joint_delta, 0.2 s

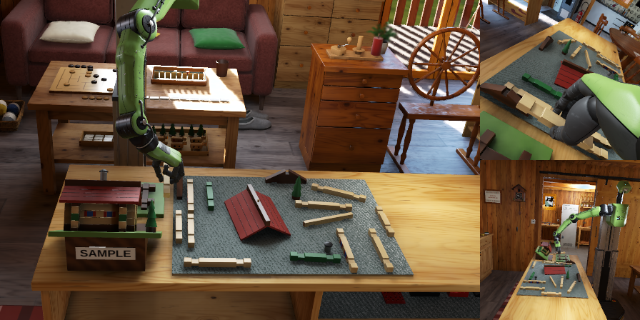R joints -59 61 45 54 64, 37 -613 120, -3 14 -99, 100 4 -3, 13, tips 15 32 124, 24 61 125, 7 61 125, -10 42 56. Torso joints 891. Base. Camera 50 -2123 1036, 11 87 -49, 99 -9 8

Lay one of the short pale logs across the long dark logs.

R479451540459448487t501512497i499494498m500494498r500499501 B500500500
